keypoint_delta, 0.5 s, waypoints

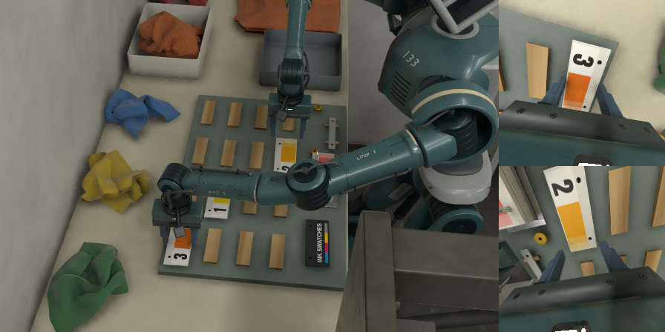R 125 1268 1339, 0 100 1, -100 0 8, 66. L -146 1297 990, -1 100 -1, -100 0 9, 57. Base. Camera 1334, 1 72 69, 100 -2 0

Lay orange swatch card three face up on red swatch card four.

L511481506506500500495500501 B500500500
